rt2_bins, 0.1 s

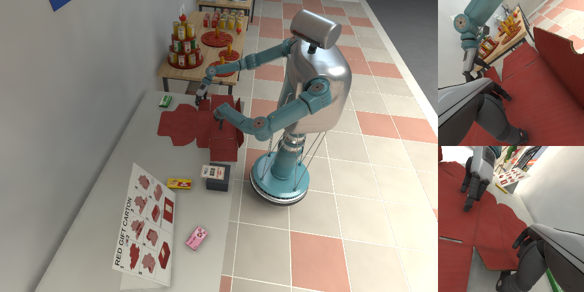R 633 -147 811, 11 12 -99, 55 82 16, 27, tips 16 18 107, 16 76 108, 6 43 74. L 515 17 797, 1 0 -100, -34 94 0, 47, tips 13 -5 125, 15 -91 126, 7 -43 73. Base. Camera 555 1197 1912, -3 -66 -75, -100 0 4

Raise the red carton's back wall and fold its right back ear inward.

0 127 140 132 123 126 138 184 128 128 128 128 128 128 128 128 128 128 128 128 128 128 128 117 128 128 128 128 128 128 128 128 128 128 128 128
